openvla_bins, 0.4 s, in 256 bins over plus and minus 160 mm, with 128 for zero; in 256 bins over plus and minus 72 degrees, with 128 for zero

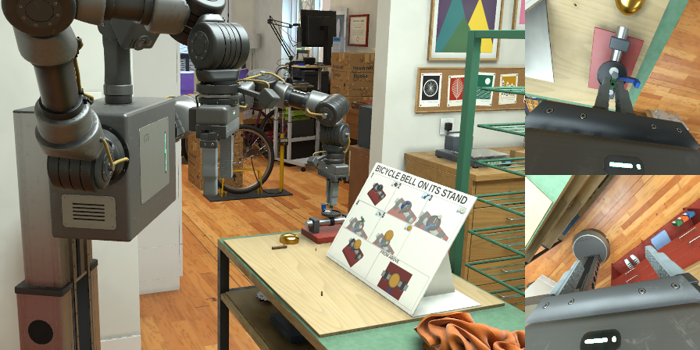R -70 6 1010, -2 98 22, -14 21 -97, 110. L 213 80 1939, -2 98 22, -39 -21 90, 11. Base. Camera 1477, 2 -98 -22

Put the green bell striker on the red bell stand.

128 128 128 128 128 128 255 128 136 130 128 128 128 0 128 128 128
